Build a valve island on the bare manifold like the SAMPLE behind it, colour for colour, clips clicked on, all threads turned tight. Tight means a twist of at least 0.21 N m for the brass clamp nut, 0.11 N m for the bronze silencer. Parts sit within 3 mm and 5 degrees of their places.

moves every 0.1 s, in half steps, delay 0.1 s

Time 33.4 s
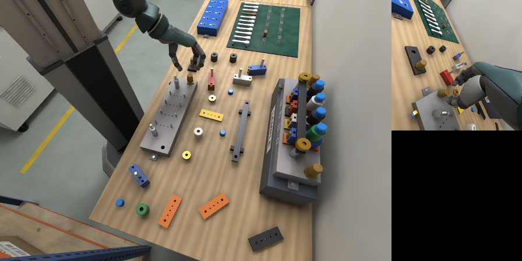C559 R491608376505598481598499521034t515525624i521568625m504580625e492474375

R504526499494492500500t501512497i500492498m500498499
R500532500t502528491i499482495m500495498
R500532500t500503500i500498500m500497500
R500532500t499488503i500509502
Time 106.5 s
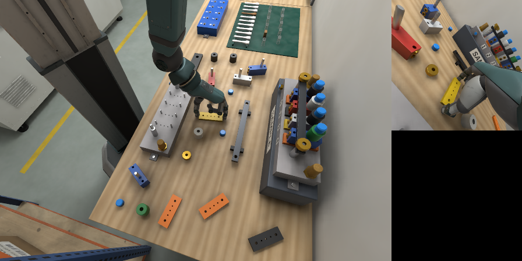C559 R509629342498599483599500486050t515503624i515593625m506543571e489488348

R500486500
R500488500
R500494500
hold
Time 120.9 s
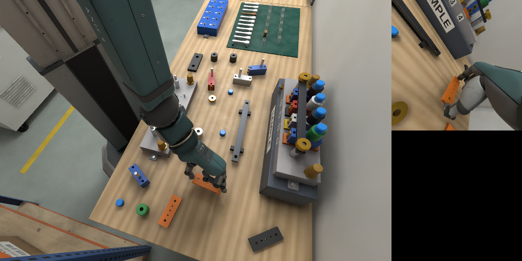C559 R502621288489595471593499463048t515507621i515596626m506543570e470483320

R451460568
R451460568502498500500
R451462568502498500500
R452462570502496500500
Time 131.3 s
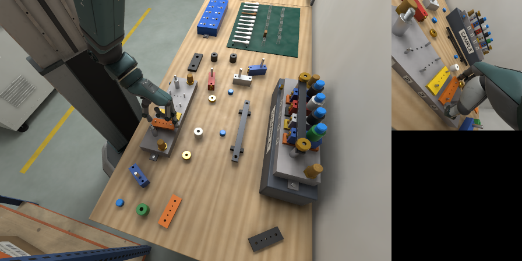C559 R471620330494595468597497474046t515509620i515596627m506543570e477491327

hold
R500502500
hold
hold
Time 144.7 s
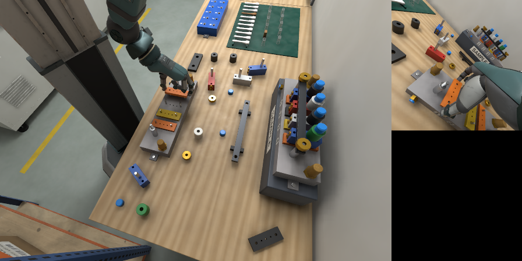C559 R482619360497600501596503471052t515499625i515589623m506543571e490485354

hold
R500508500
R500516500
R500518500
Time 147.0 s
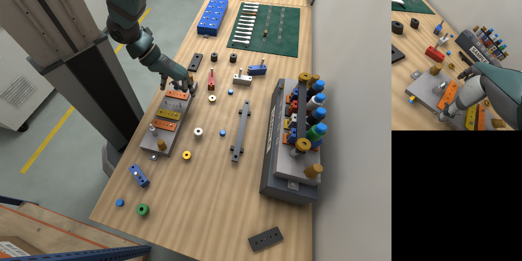C559 R483617358497600501595503468064t515492624i515600625m506543574e488481350

R539490401500524502500
R541498399500524502500
R542500397500522502500
R542502397500520502500
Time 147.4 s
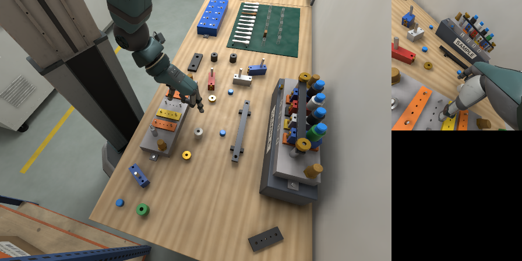C559 R492615338496600502588505453065t515492624i515601625m506543574e482474338

R540504395500518502500
R540506395500518502500
R540508397500516500500
R540508397500514500500
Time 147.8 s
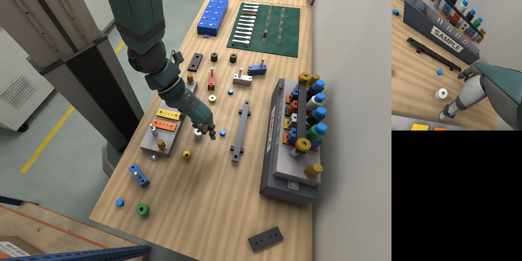C559 R501616317495600504581507441065t515492624i515601625m506543574e476474329

R540508397500512502500
R540506397500512502500
R540506397500510500500
R540506397500510500500
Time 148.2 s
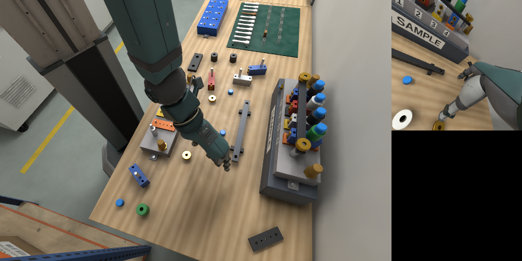C559 R509618296494600505575508434065t515492624i515601625m506543574e472479323

R539508400500510500500
R540508397500508500500
R541508399500508500500
R541506401500508500500
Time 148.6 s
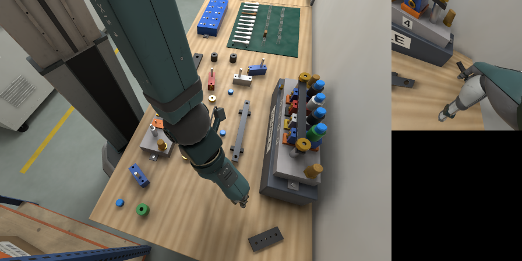C559 R519620272493600507570509429065t515492624i515601625m506543574e469489318

R538506404500506500500
R533506417500504500500
R526504438500504500500
R515502461
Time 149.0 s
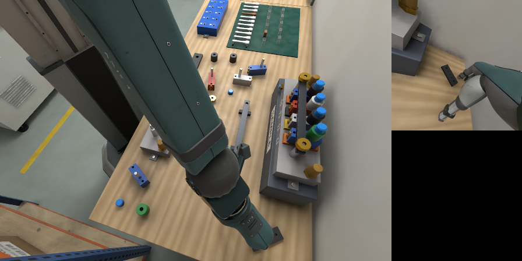C559 R526621257493599508567511427065t515492624i515601625m506543574e466504316

hold
hold
hold
hold
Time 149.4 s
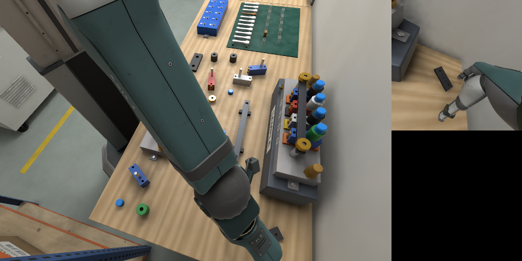C559 R527621253493599508567510426065t515492624i515601625m506543574e465506316

hold
R500516500
R498532500
R493536506
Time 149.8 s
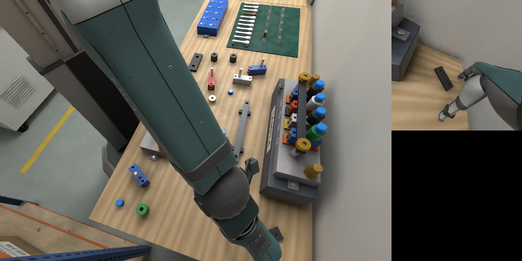C559 R527625253493599508567510426065t515492624i515601625m506543574e465510317

R486528512
R479516524
R475504533
R477498539
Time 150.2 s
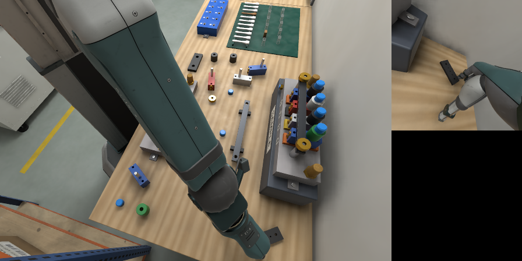C559 R523628258493600507567510426065t515492624i515601625m506543574e465508316

R479500540500498500500
R486500541500496500500
R489500540
R495500536500496500500
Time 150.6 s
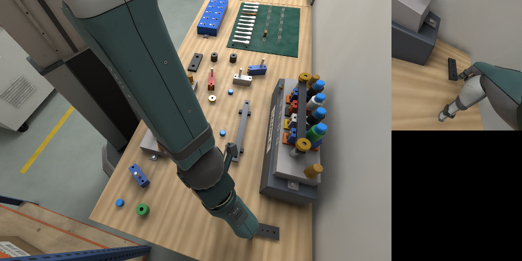C559 R519628267494600507568509427065t515492624i515601625m506543574e467500317

R500498531
R501500518
R501498506
R505486497500498502500
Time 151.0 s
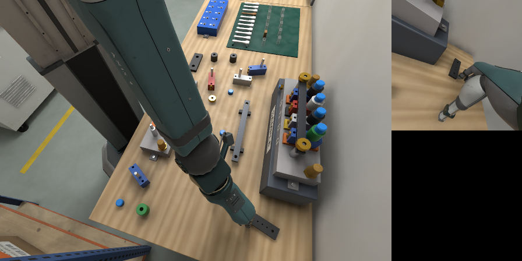C559 R519628270494600507569509428065t515492624i515601625m506543574e468498318

R512474491498496500500
R535480483492490500500
R558492477487482499500
R570498474485478500500
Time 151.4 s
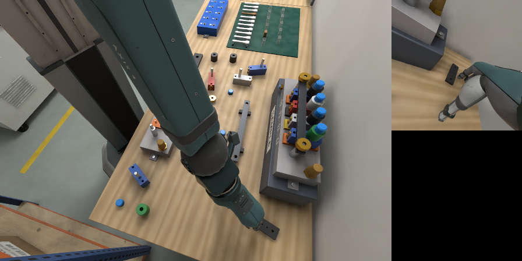C559 R526625267493600501574506433065t515492624i515601625m506543574e469499319

R566500475485478500500
R553500481487484499500
R536500487491490498500
R519500495496494499500
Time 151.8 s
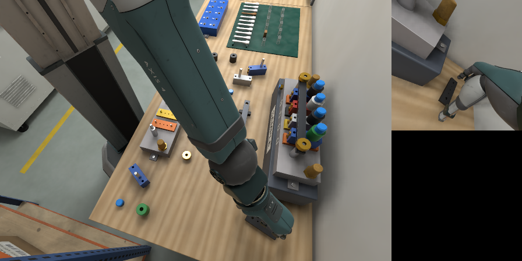C559 R538625262493599492582501443065t515492624i515601625m506543574e470508322

hold
hold
hold
hold
R501510498498498500500
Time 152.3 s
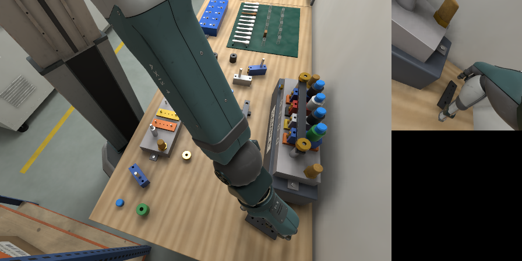C559 R538625262493599491582500443065t515492624i515601625m506543574e470509322

R501522496
R499530496498498500500
R499524496
R497514497
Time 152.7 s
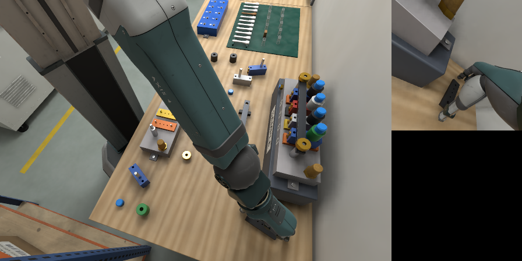C559 R538630261493599490583500444065t515492624i515601625m506543574e469516323

R498506499
hold
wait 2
Rt500505500i500496500
hold
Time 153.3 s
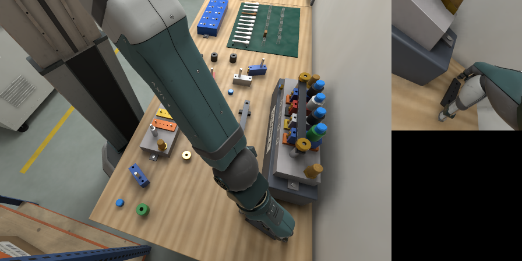C559 R538630261493599490583500444063t515493625i515600625m506543574e468517323

Ri500495500
Rt500504500i500495500
Rt500505500i500494500
Rt500505500i500494500
Rt500505500i500494497
Rt500505497i500494494
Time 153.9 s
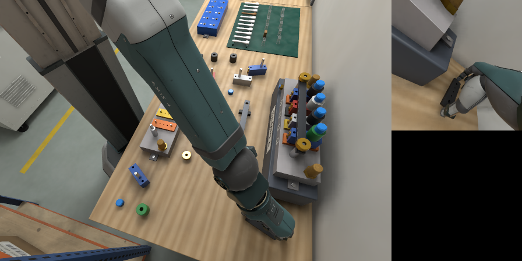C559 R538630261493599490583500444052t515500624i515591624m506543574e468517323

Rt501505499i500497501
Rt501504501m500500498
hold
Rm500500497
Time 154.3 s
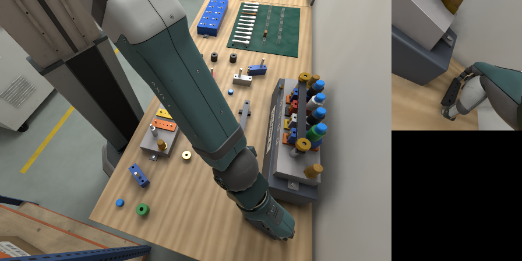C559 R538630261493599490583500444051t515501624i515591625m506543572e468517323

Rt500503501
R500502500
hold
hold
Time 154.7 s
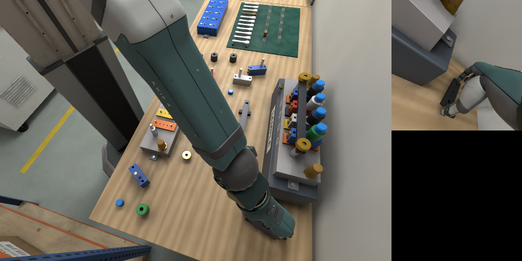C559 R538630261493599490583500444051t515501624i515591625m506543571e468517323

R500496500
R500492500
R500486500
R500486500
R500486500
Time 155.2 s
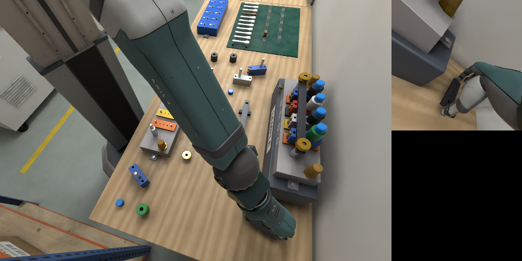C559 R538628261493599490583500444051t515501624i515591625m506543571e469514323

R500488500
hold
R500498500
hold
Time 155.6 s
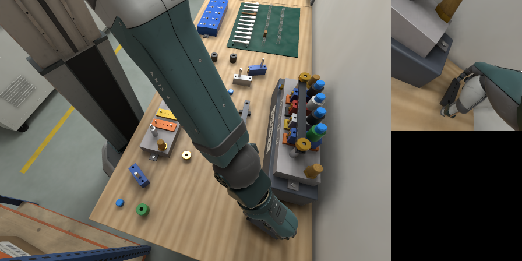C559 R538626261493599490583500444051t515501624i515591625m506543571e470512322

hold
R491494513t499503500
R481488530500498500500
R470480545
R461476557500498500500
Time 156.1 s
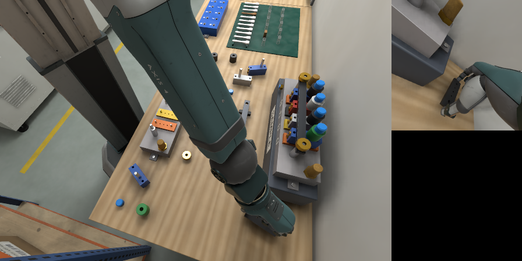C559 R536625265493599490583500445051t514501624i515591625m506543571e471503322

R455472567500496500500
R452472572
R449476575502496501500
R449482575
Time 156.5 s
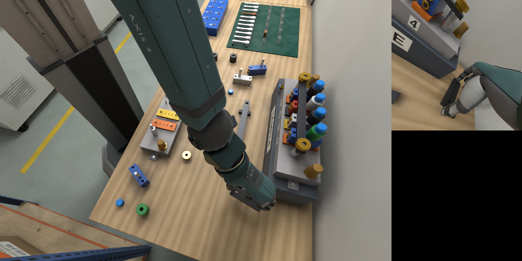C559 R526619279494599489585499447051t514501624i515591625m506543571e473486323

R449490575502496500500
R449494577500496500500
R449496577500494502500
R449496577502494501500
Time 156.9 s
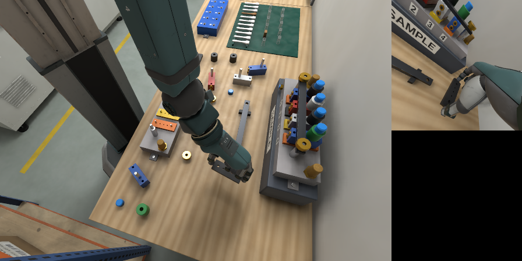C559 R515617295495599489586499449051t514501624i515591625m506543571e474478326

R449496577502496500500
R451496574502494500500
R451496576500494500500
R449496577500492500500
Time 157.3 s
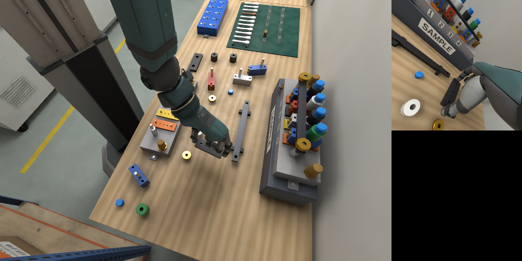C559 R505616311495599490588499453051t514501624i515591625m506543571e476475329

R449496577502492501500
R449496577502492501500
R449496577502490500500
R449496577500490500500
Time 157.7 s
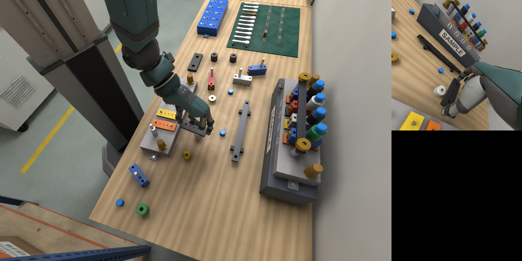C559 R494615326496599490591500458051t514501624i515591625m506543571e480475334

R449496577500488500500
R451498576502488500500
R454498571502488500500
R460500562500488500500
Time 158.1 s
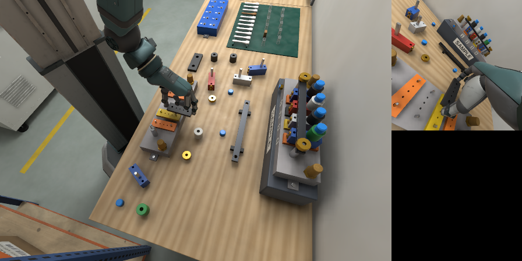C559 R483614342497599490594499466051t514501624i515591625m506543571e484479340

R471510542500490500500
R485518524
R494516510
hold
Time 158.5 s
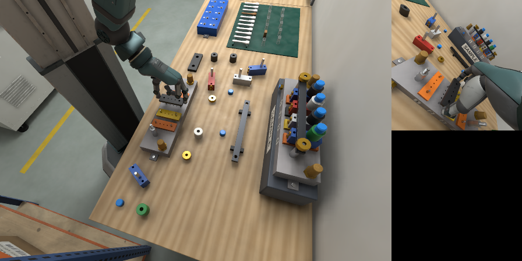C559 R478616350498599490596499471051t514501624i515591625m506543571e486485344

hold
hold
hold
R502504501502500501500
R503508503
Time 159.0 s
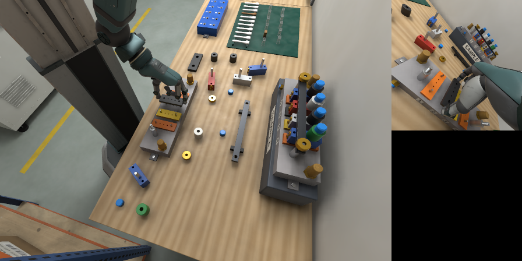C559 R478617350498599490596499471051t514501624i515591625m506543571e486485344

R502510501
R500512500
hold
hold
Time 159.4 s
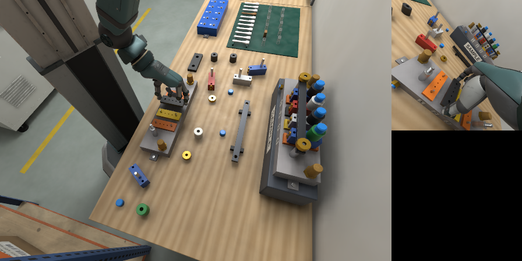C559 R478619350497600491596500471051t514501624i515591625m506543571e487487344

hold
hold
hold
R500506500
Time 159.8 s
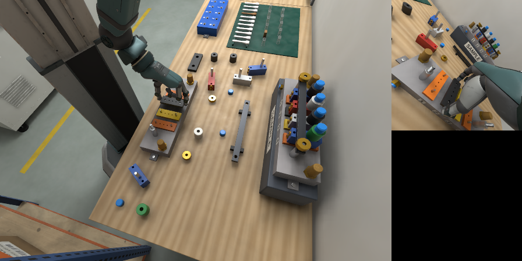C559 R478619350497600491596500471051t514501624i515591625m506543571e487487344

R500514500
R500516500t501503500
R501514498
R500508498
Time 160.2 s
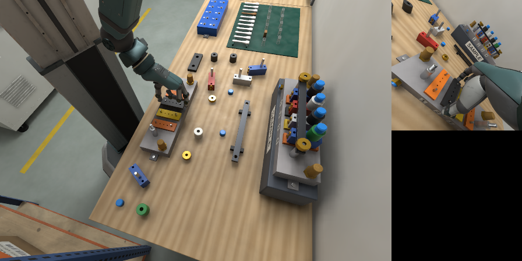C559 R478621350497600491596500471051t514501624i515591625m506543571e487490344

R500504500
R500500500
hold
Rt500502500
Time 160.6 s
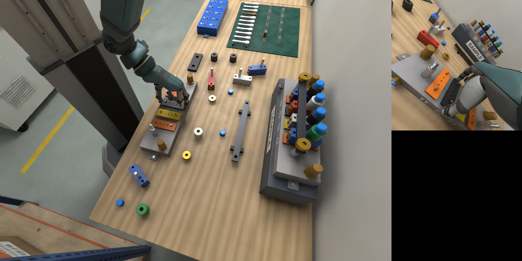C559 R478622350497600491596500471051t515501624i515591625m506543571e487490344

Rt500501500i500499500
Rt500499500i500501500
R500500500t500497500i500504500
Rt500495500i500505500
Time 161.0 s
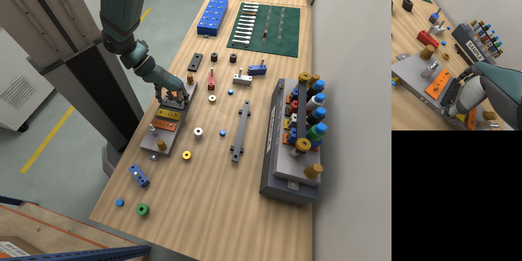C559 R478622350497600491596500471055t515498624i515593625m506543571e487490344

Rt500494500i500507500m500500502
Rt500496500m500500503
Rt500499500
hold
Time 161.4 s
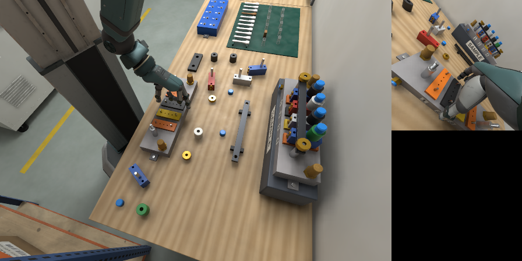C559 R478622350497600491596500471062t515494624i515600625m506543573e487490344

Rm500500501
R500498500
R500490500
R500480500
R498476500
R498480500
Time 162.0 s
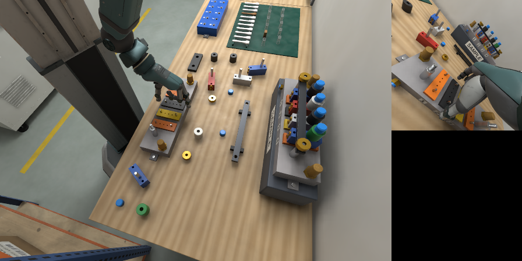C559 R478620350497600491596500471062t515494624i515600625m506543574e487487344

R500488500
hold
hold
hold
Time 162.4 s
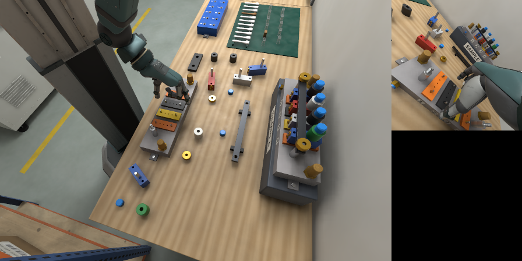C559 R478617350497600491596500471062t515494624i515600625m506543574e487485344

R500496498
R500492498500502500500
R500492500
hold
R500500500500500500500
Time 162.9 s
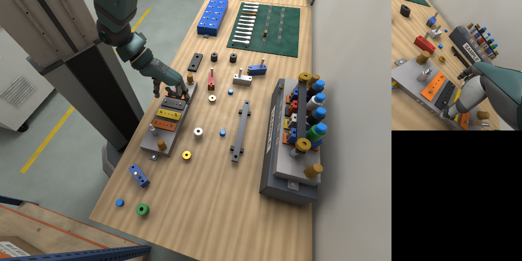C559 R479616350497600491596500471062t515494624i515600625m506543574e486484344

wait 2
Ri501501500m500500504
Rt500497500i503503500m499502521
Rt500495500i505505500m498522542
Rt501495499i505504499m498555544
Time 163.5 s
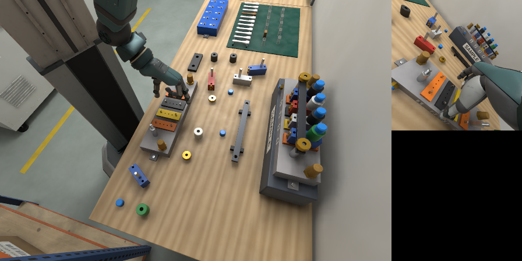C559 R478616350497600491596500471069t515491624i518603625m505546598e486484344

Rt501497499m499553527
Rm500539507
Rm500518500
hold
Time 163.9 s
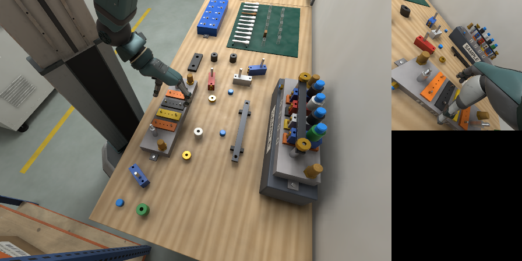C559 R478616350497600491596500471096t516489623i521602626m504601626e486484344

hold
hold
hold
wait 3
R517494510500494500500t500510502i500496500m500493500
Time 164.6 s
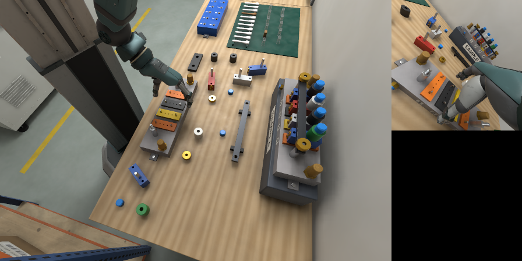C559 R478616350497600491596500471096t515488623i521601626m504606626e486484344

R539488523502488500500i500492500m500488500
R565482535502484500500t500509501
R581480544504482499500i500502498m500496500
R589480552504482499500i500501499m500498500
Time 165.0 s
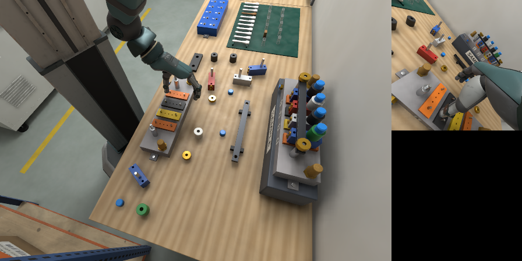C559 R490613357498600492598500481081t516499625i521594626m504595626e489477354

R594482555504482499500t500508501i500497501m500496500
R594488555504484499500t499501500i501500500m500500499
R594494555504486499500i501500500m500500499
R597496556504488499500t500497499m500501500
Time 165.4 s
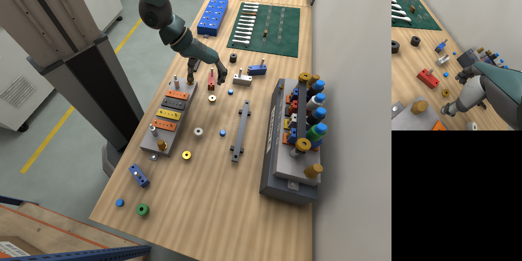C559 R513611369500600495600500494078t515501625i522594626m504594625e491470367

R597496556504488499500
R595496557504490499500t500499500
R595496557504492499500
R594496555504492499500
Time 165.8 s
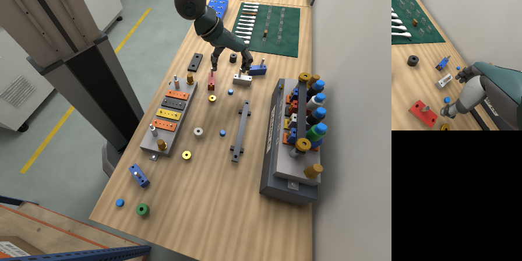C559 R533610380500600498600500501079t515500624i522594626m504594625e491470376

R594498555504494499500
R592504553504494499500
R584508549504496499500
R565510537504498499500
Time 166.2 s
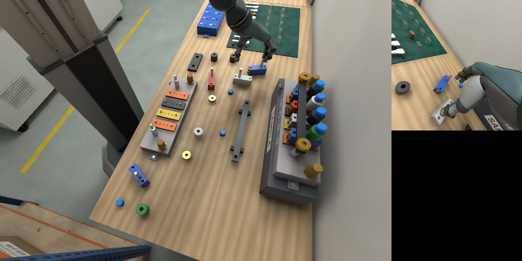C559 R549611390500600500600500504079t515500624i522594626m504594625e492475383

R544510526502498500500
R522508513
hold
hold
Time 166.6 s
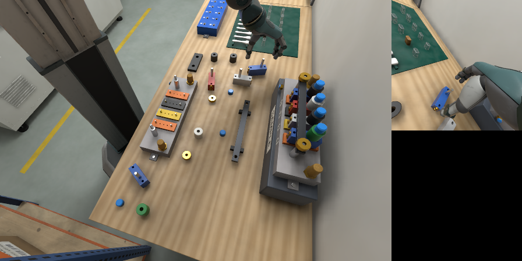C559 R555612393500600501600500505079t515500624i522594626m504594625e493478385

hold
hold
R498512500
R498526500
